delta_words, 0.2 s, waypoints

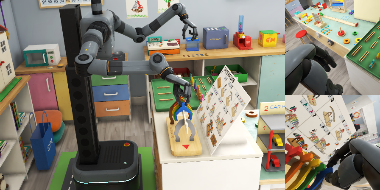R 148 617 1297, 1 90 -44, 94 -16 -29, 1, tips 17 33 123, 24 58 125, 6 45 63, -14 43 57. L 295 559 2235, -22 95 -24, -92 -12 36, 42, tips 17 -17 124, 26 -76 125, 6 -76 124, -13 -40 66. Base. Camera 814, -2 40 92, 100 6 0

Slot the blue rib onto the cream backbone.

R down 10 tipaway 0 close 1t503510497i499490497m500500500r500500500 L right 0 close 1t500500500i501500500m500500500r500500500 B500500500
